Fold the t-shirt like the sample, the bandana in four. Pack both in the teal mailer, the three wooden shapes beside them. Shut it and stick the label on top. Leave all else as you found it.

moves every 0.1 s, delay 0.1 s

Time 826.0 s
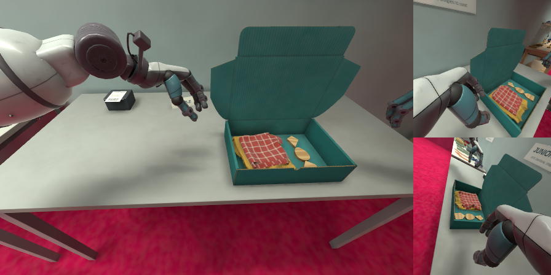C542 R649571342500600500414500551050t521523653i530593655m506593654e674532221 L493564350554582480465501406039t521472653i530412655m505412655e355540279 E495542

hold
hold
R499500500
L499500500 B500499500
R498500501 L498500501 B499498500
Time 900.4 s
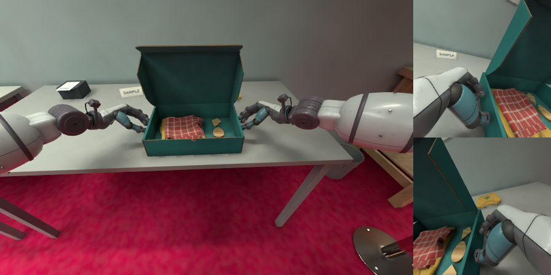C542 R538605390427568505507500600042t521527653i530589654m506590654e654541280 L433606385573567512516500401042t521473653i530411654m506411654e341555253 E495542

hold
R498500500500500501500 L501499500
Rt506500501 Lt504502501
hold
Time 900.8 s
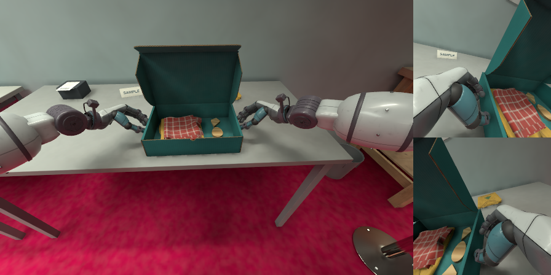C542 R538605390426567505507500600042t521527653i530589654m506590654e653541280 L433606385573567512516500401042t521473653i530411654m506411654e341555253 E495542

R498499500
hold
Rt505499500
R501499500 L498500500500499500500
R507498500t505498500 L491500500
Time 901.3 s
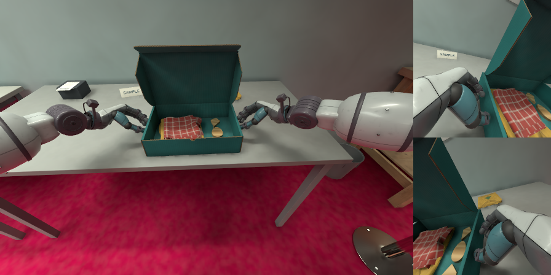C542 R538605390426567505507500600041t522528653i530589654m506590654e653541280 L433606385573567512516500401042t521474653i530411654m506411654e341555253 E495542

R512496500500499501500 L486498500500500499500
R512493501501496502500t500499500 L486494501501502498500t500499500
R510490503502494503500t496500500 L489491503502505498500t497499499
R508488504502494503500t495501500 L491491504502506497500
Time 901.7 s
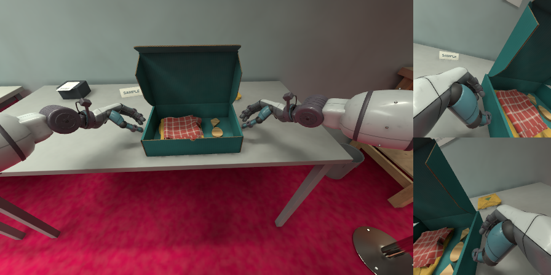C542 R542603391425566503503499600043t526526653i530589654m506590654e655539279 L428604385574566512515501401043t525475654i530411654m506411654e340555251 E495542

R508484506502493503500 L491486505502507497500t497499500e502513500
R507477507502491504500 L491478506503509497500e503513502
R507472509503490504500 L492470507504510496500e504510505
R506469509503490505500 L493467509504509496500e505506509
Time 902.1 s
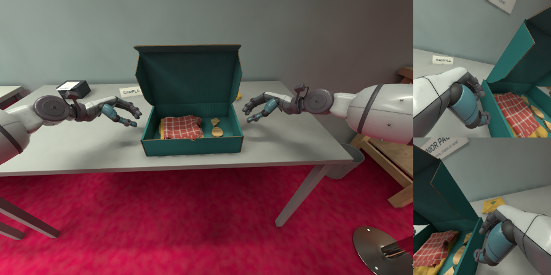C542 R545593394422562496491495600042t521527653i530589654m506590654e656542277 L424595387579562504502505400042t521473654i530411654m506411654e341559252 E495542

R504468510503491505500 L494468510503509496500e507505513
R501468511503491505500 L496469512503510496500e509505516
R499468513504491504500 L498469514503510496500
R498470515503491504500 L500470515503509496500
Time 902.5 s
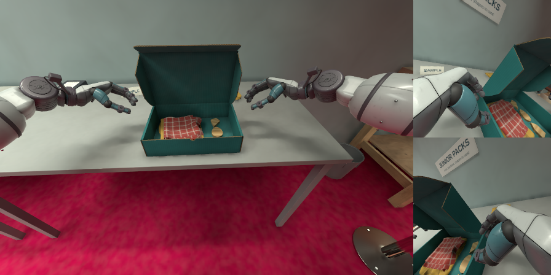C542 R546580398419557488479490597042t521527653i530589654m506590654e653546280 L423581391582557496488510401042t521473654i530411654m506411654e344561258 E495542

R498470516502492503500 L500469516503507497500
R497471517502493503500 L501469517502506497500
R496470517502494503500 L502469518502506497500
R495471518502494503500e483498521 L504472518502507498500e517493528
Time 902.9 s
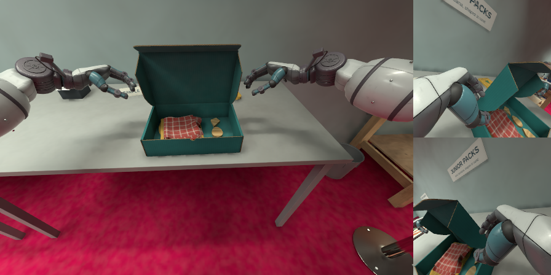C542 R545567404418554481469486594042t521527653i530589654m506590654e648548288 L423568398584554490479514403042t521473654i530411654m506411654e350561269 E495542

R493471519502493503500e481497523 L505472519503507498500e519491529
R492472519503492504500e477503525 L507472519503508497500e522492531
R488477516503492504500e475510525 L511476517503508497500
R482485510503492503500 L519484513503508497500
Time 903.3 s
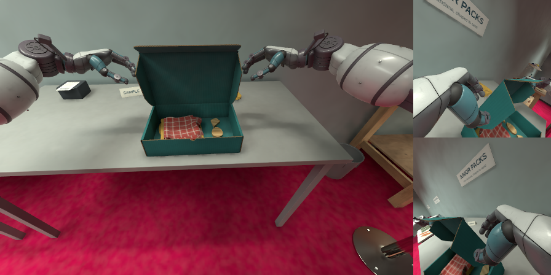C542 R541556412418551474460480589042t521527653i530589654m506590654e639549298 L426557405584551482469519407042t521473654i530411654m506411654e359558281 E495542

R479492504502494503500 L522491508502506498500
R481496500 L520497503
R486499498 L514498499
hold
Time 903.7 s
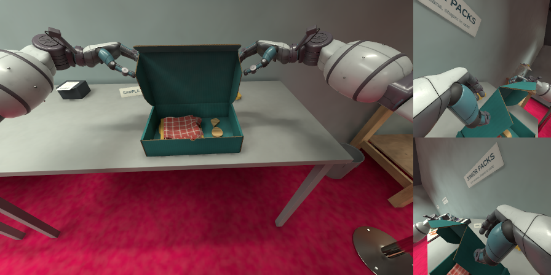C542 R534554412418550471456478587042t521527653i530589654m506590654e633551302 L434555407584550479464521409042t521473654i530411654m506411654e364559286 E495542

hold
R500501501
hold
hold
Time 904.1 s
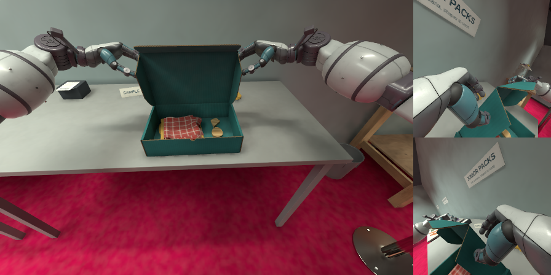C542 R533554412418550471456478587042t521527653i530589654m506590654e633551302 L434555407584550479464521409042t521473654i530411654m506411654e364559286 E495542

R496500499 L505500499
R491500497 L510500498
R489501496 L512501498
R490501496 L510502498
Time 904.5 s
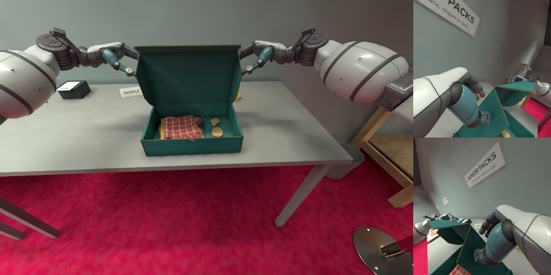C542 R530554411418550471456478587042t521527653i530589654m506590654e633551303 L437555406584550479464521409042t521473654i530411654m506411654e364559286 E495542

R492501496 L508502497
R494501495 L506501496
R497502494501500500500 L503501494501500499500e494500494
R499502492502500500500e507499494 L502502492503500499500
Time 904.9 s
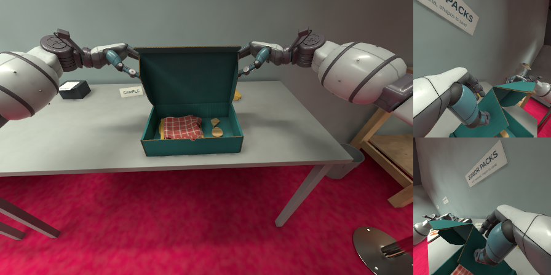C542 R528555409418550471456477587042t521527653i530589654m506590654e634552302 L440555405584550479464522409042t521473654i530411654m506411654e363560285 E495542

R500503489505500500500 L501503489506500500500t501500499
R501504486508500500500 L501504486508500501500
R501507483510500500500 L501506483510500501500
R501507482512500501500 L501508482511500500500
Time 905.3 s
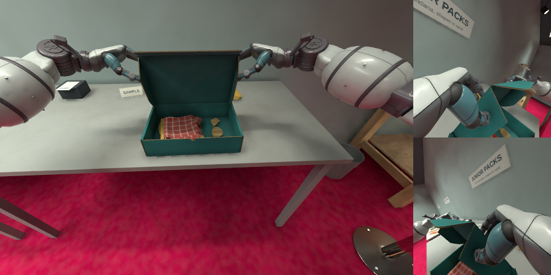C542 R528556404418553477456469584042t521527653i530589654m506590654e639554297 L440557400584553485464531412042t521473653i530411654m506411654e358563279 E495542

R501509482512500501500 L501509482512500500500
R500510482512500501500 L501510482512500500500t500500501
R500511482512499501500t501500500 L501511482512500500500
R500512483512499501500i500499501 L501512483512501500500
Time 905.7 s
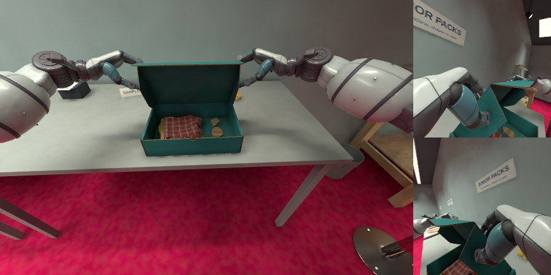C542 R528560397418555487456454577042t521527653i530590654m506590654e644560290 L441561393583555495464546419042t521473653i530411655m506411654e354570270 E495542

R500512485511499501500e506521485 L501512485511501500500e494513484
R500511487509500501500e505519487 L501511487509500500500
R500509489507500501500e503516490 L501508490507500500500
R500507493505499500500e502510493 L501507493505501500500
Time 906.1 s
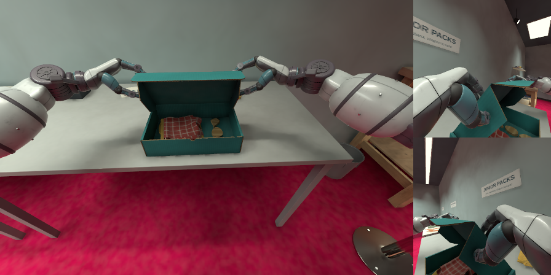C542 R529564392417556494457443570043t522527653i530590655m506590654e646567284 L441565387583556502464557426042t521473654i530411655m506411654e352575264 E495542

R499504497503499500500i501498499 L500504497503501500500
R499503499
L500501500500500500500
R500500500 L500500500
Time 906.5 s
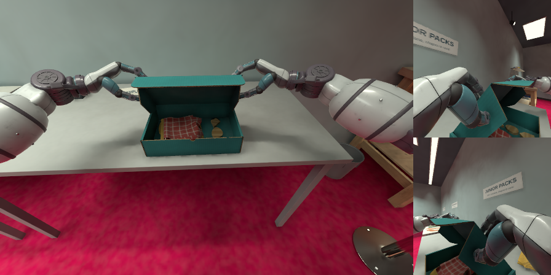C542 R529566391417556495456441568042t522527653i531589655m506590654e646568283 L441567386583556504464559428042t521473654i530411655m506411654e352576263 E495542

hold
Rt499500499i499499499
Lt501500499
R500502498502500500500i499499500 L501502498502500500500
R500505495504500500500i500500501 L501505495504500500500
R500509491507500500500t500504500i500498500m500499500e502516490 L501509491507500501500
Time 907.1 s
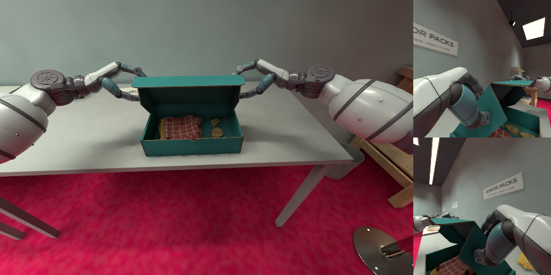C542 R529566390417556497456440567043t521526653i530590655m506590654e647569282 L441567386583556505464561429042t522473653i530410655m506411654e351577262 E495542

R500512489509500501500t501505500i500497500e500524488 L501511489509500501500
R500514488510500501500t501505500i500497499e500526486 L501514488510500500500t500500501
R500515488511500501500t500504500i500496500m500499500 L501516488511500500500
R500517488512500500500i500496499m500498500e497529485 L501518488512500501500t500499500i500502500
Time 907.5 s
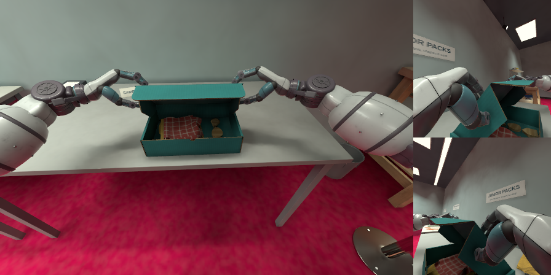C542 R529571386417555505457430558039t522530653i530589654m506589654e647579277 L441572381582555514463570438043t522473653i530410655m506411654e351584256 E495542

R500518489512499501500t500503500e493534485 L501517489512501501500t500495499i500504499m500502499
R500517490511499501500t500502500e492532486 L501517491511501500500t500496499
R500516492510499501500t500501500i500498500 L501516492510501500500m500502500
R500515493510500500500 L501515493509500500500t500499500i500502500m500500501e509524490
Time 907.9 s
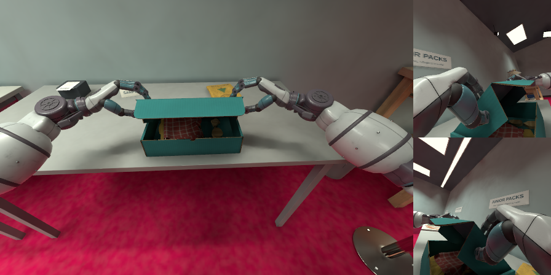C542 R529578382417553514457422545036t521531653i530588654m506587654e645591271 L441579377582553522462578451038t522471653i530412654m506413654e353593250 E495542

R499515493509500500500t500499500 L501515493509500501500t500501500i500501500e513528492
R499513495507500501500i500499500 L501513495507500501500
R499510497505499501500 L501510497505500500500
R500505499503499500500 L500505499503501500500
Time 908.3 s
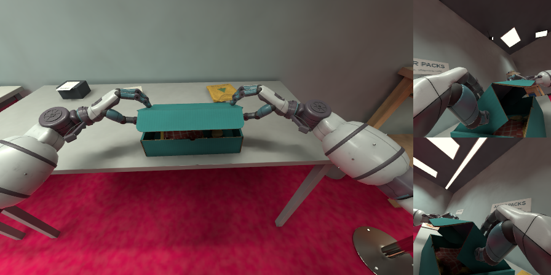C542 R529583380416551520458417537036t521530653i530587654m506587654e642598267 L442584375581551528462583459039t521472653i530412654m506412655e357601247 E495542

R500502500
hold
Lt500501501
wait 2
R501500500 L493497501498499500500i500500501
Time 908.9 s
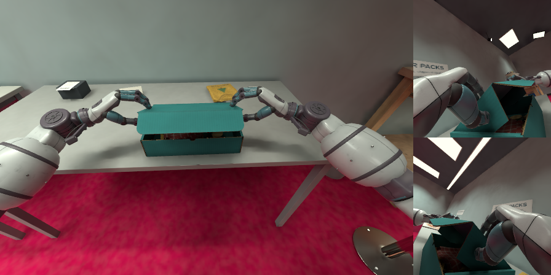C542 R529583380416551520458417536036t521530653i530587654m506587654e642599267 L442584375581551528461583461040t521472653i530412654m506412655e357602247 E495542

R502500500 L486492503496498500500t500501500i500499501m500499500
R502500500 L483484507492497500500t500504500i500496500m500496500
R502501500t500499500e498505498 L486481510489496501500t500501500i500499500m500499500
L492482513487495502500t500503500i500496500m500496500
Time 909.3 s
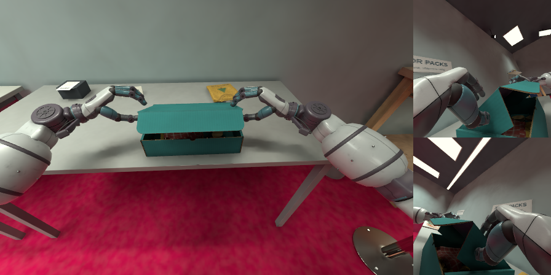C542 R530583380416551520458417536037t521530653i530588655m506587654e642599267 L437580377581553526463580453044t521475653i530410655m506410655e355598247 E495542

R501501500i500499500 L497487513486495502500t500501500i500499500m500499500
Ri500499500 L500490513485494501500t500504500i500496500m500496500
L500492513485494501500t500501500i500500499m500499500e489467508
L501493512485494501500t500503500i500497500m500497500
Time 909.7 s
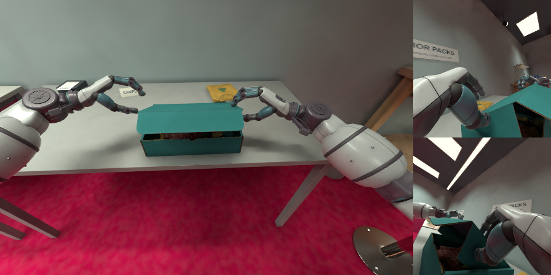C542 R530583380416551520458417536038t521529653i530588655m506587654e642600267 L435575383578560519466565433050t521477653i530407655m506407655e348582252 E495542

L501493512485494502500t500501500i500499500m500499500
L502495511485494502500t500504500i500495500m500496500
L502494512486494502500t500501500i500499500m500499500
L502495512486494501500t500504500i500496500m500496500
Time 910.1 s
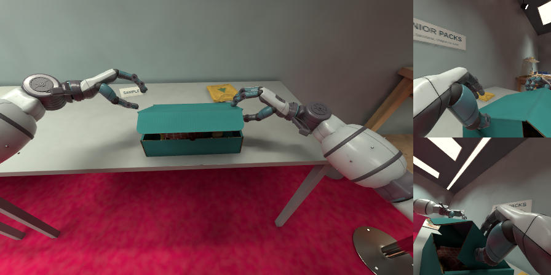C542 R530584380416551520458417536038t521529653i530589655m506587654e642600267 L435573387575565512470550419055t521479653i530404655m506404655e347573256 E495542

L502495512486494501500t500501500i500499500m500499500
L502497513485494502500t500504500i500496500m500496500
L503497513485494502500t501501500i500499500m500499500
L504498514485495502500t501504500i500496500m500496500e505478518
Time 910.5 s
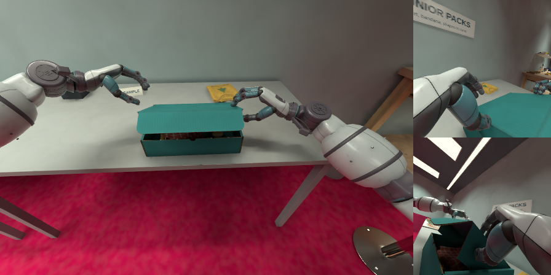C542 R530584380416551520458417536038t521529653i530589655m506587654e642600267 L437571392574568503477529407061t521482653i530401655m506401655e348563263 E495542

L503499514486495502500t500501500i500499500m500499500
R500500500 L505499516486494502500t500504500i500496500m500496500
L506501518486494502500t500501500i500499500m500499500
L510503520485494502500t500505500i500496500m500496500
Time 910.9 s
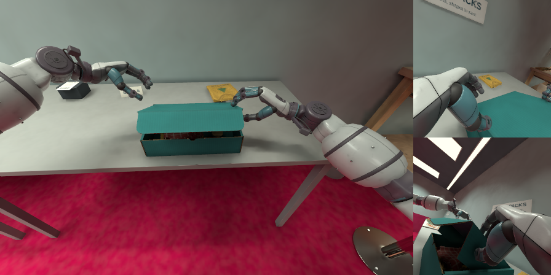C542 R530583380416551520458417536038t521529653i530589655m506587654e642600267 L438571398572569494484508402067t521485653i530398655m506398655e351555272 E495542

L513505522485495502500t500501500i500499500m500499500
L516506524486495502500t500505500i500496500m500496500
L516509525486495502500t500502500i500499500m500499500
L517510524486494502500t500505500i500496500m500496500
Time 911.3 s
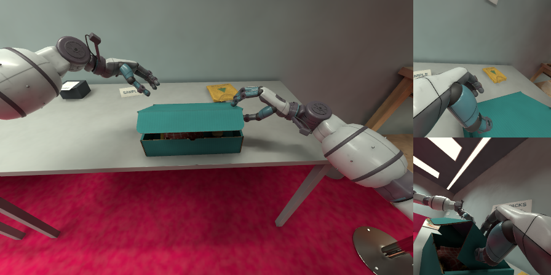C542 R530583380416551520458417536038t521529653i530589655m506587654e642600267 L444574408572567484491486401073t521489654i530395655m506395655e361551285 E495542

L516513521485494502500t500502500i500498500m500499500e526488528
L514514518485494502500t500504500i500495500m500495500
L510517514486494502500t500502500i500498500m500498500
L507522509486495502500t500505500i500496500m500495500
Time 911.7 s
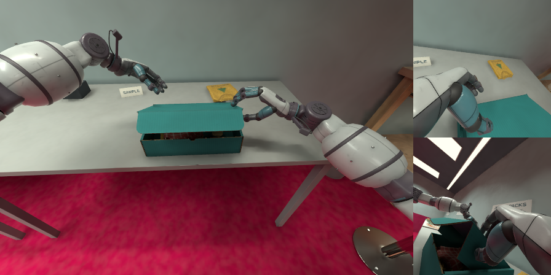C542 R530583380416551520458417536038t521529653i530589655m506587654e642600267 L450580415572564475499465406080t521492654i530391655m506391655e371548295 E495542

L503525505487495502500t500507500i500494500m500493500
L501524503490496502500t500508500i500492500m500492500
L500519501494498501500
L500511500
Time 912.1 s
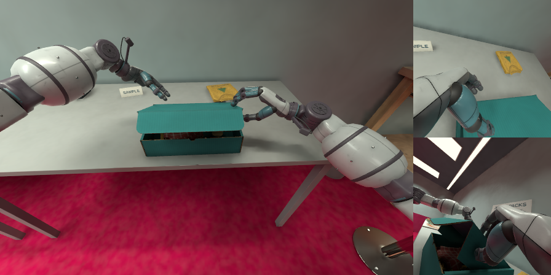C542 R530583380416551520458417536038t521529653i530589655m506587654e642600267 L451589416573561469504451413096t521500654i530384655m506384655e377550299 E495542

hold
hold
hold
hold
L500502499t500498500i500502500m500501500
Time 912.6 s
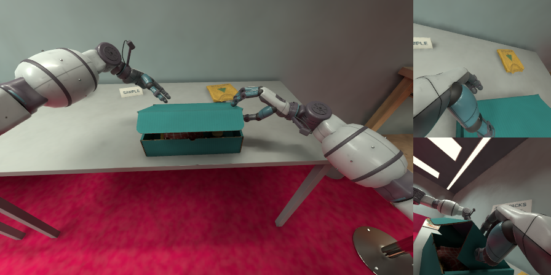C542 R530583380416551520458417536038t521529653i530589655m506587654e642600267 L451590416573561469504451413097t521501654i530383655m506383655e377550299 E495542

L500504498499499500500t500495501i500504501m500502500
L500505498t500499500i500501500m500501500e498497499
L500505498499500500500t500498500i500502500m500501500e500499501
L501505497499501500500t500502499i500499499
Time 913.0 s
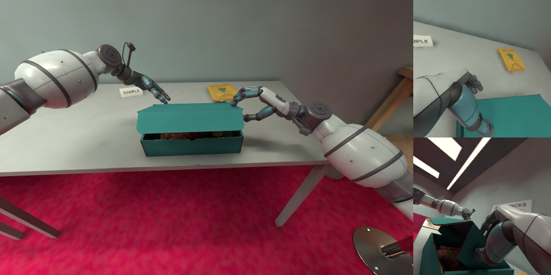C542 R530583380416551520458417536038t521529653i530589655m506587654e642600267 L451592415573561469505450413093t521498654i530386655m506384655e377550299 E495542

L501506497498500500500t500499500i499500500m500501500
L500505497t500501500i500498500
L500504497t500499500i499500500
L500504497i500501500
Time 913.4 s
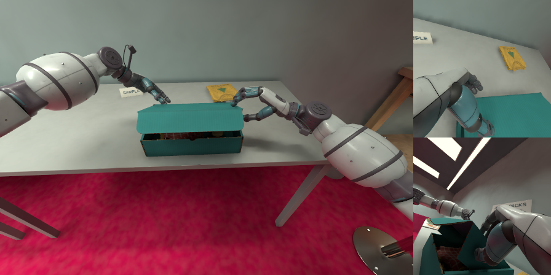C542 R530583380416551520458417536038t521529653i530589655m506587654e642600267 L451594414573561468505449414093t521499654i530385655m506385655e376551299 E495542

L500502498i500501500
hold
Lt500501500
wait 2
R508495502 L500501499
R515490505t500499501i500499500m500501501 Lt500496500i500503500m500502500
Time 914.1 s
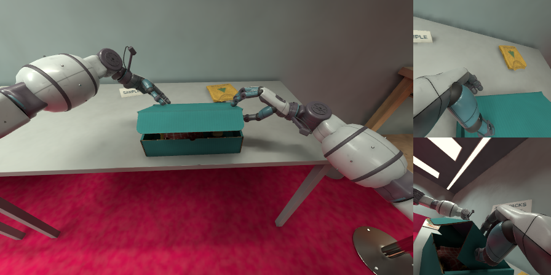C542 R530583380416551520458417536038t521529653i530589655m506587654e642600267 L451594413573561468505449414092t522498654i530386655m506385655e376552298 E495542

R521483507502502501500t500495500i500504500m500505500 Lt499489501i500507501m500504500
R522480506505503501500t500498500i500502500m500502500 L501501499t499482501i500511501m500506500
R522482498509505502500t500495500i500505500m500505500e502509485 Lt499484500i500510500m500506499
R519488489512507502500t500499500i500501500m500501500e498522475 Lt498506499i500495499m500498500
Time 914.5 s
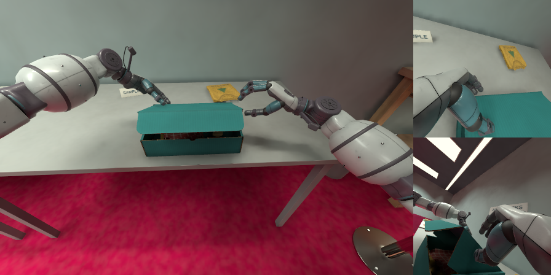C542 R539576382416549525459415533044t521526653i530590655m506590654e644599264 L451594413573560468505448415076t524489655i530394656m506390655e376552298 E495542

R515494481513508503500t500496500i500504500m500504500e497529467 Lt497513498
R513496477514508503500t500499500i500501500m500501500e496529464 Lt496516498
R509498474513508504500t500496500i500504500m500504500e493529463 Lt496510498m500499500
R504500472512507504500t500499500i500501500m500501500 Lt497506499
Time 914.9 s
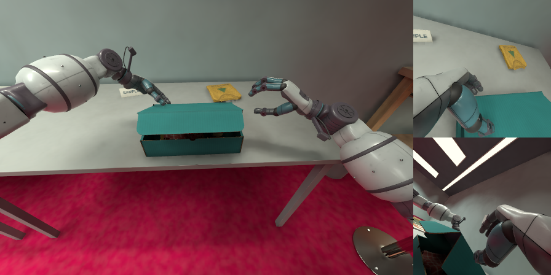C542 R546573375419540543466408520050t521523653i530594655m506593654e642610250 L451595413573560468505448415091t522499653i530388655m506387655e375552298 E495542

R492504469508505504500t500495500i500504500m500504500
R481507467503503504500t501499500i500501500m500501500 Lt498500500
R472508468500502505500t501495500i500504500m500504500e489519475 Lt498499500
R467508471500501505500t500499500i500501500m500501500e488517480 Lt498497500
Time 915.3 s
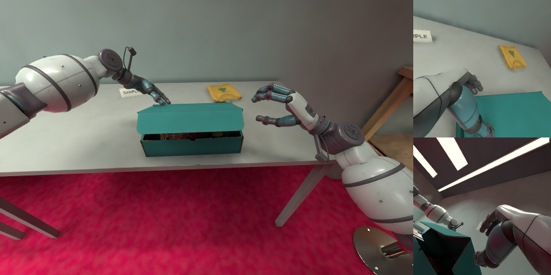C542 R543573364420532552471405514056t521520653i530596655m506596654e638619239 L451595413573560468505448415094t521502652i530388654m506387655e375552298 E495542

R465508475501501504500t500496500i500504500m500504500 Lt498496501
R463507478501501503500t500493500i500506500m500506500 Lt499496501
R460506482500504502500t500493500i500507500m500507500 Lt499496501
R458504485500507502500e494506499 L500501500t499495500
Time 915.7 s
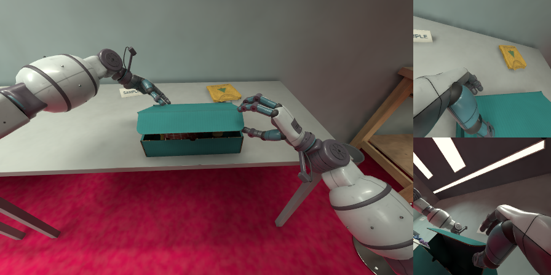C542 R527577353420527554478404514067t521515653i530602655m506602654e632627232 L451595413573560468505448415093t521501653i530388654m506387655e376552298 E495542

R457502487500509501500e499500506 Lt499494500
R457501488500510500500i499500500
R457500489500510500500i500499500 Lt498495500
R457501491500510500500m500499500e501491530
